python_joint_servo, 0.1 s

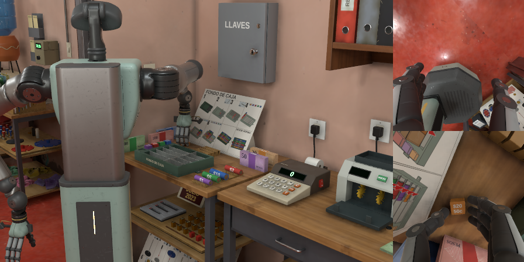R joints 93 22 -126 48 -65 25 -41, 679 -306 823, 0 0 -100, -95 32 0, 35, tips 0 -28 145, 23 26 147, 0 25 147, -23 26 147. L joints 33 63 -122 99 -5 -32 -88, 134 371 508, 0 0 -100, 97 -25 0, 126, tips 0 76 145, 23 -74 147, 0 -74 147, -23 -74 147. Torso joints 710. Base. Camera -1659 -319 1518, 96 -2 -26, -2 -100 0
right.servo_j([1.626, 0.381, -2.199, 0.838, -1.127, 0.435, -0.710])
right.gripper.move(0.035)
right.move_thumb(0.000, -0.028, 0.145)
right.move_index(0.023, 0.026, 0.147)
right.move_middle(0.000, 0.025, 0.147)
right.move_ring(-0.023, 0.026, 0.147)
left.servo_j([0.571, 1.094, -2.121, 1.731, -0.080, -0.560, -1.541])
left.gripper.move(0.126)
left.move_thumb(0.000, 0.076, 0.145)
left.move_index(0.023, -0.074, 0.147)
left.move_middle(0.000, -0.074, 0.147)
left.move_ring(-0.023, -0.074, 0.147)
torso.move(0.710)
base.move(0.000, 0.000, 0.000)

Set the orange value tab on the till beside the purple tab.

right.servo_j([1.624, 0.373, -2.202, 0.825, -1.127, 0.442, -0.713])
right.gripper.move(0.025)
right.move_thumb(0.000, -0.023, 0.145)
right.move_index(0.023, 0.021, 0.147)
right.move_middle(0.000, 0.020, 0.147)
right.move_ring(-0.023, 0.022, 0.147)
